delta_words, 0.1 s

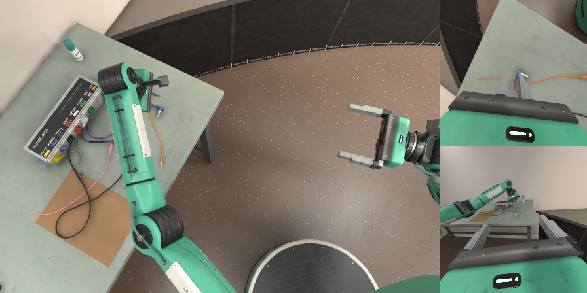R 290 713 266, -95 7 30, 29 -5 95, 110. L -207 885 439, 25 94 22, -8 25 -96, 18. Camera 959, -1 95 31, 100 1 0

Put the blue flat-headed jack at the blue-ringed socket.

R right 0 tipaway 0 L left 1 tipnear 2 ccw 2 tipright 2
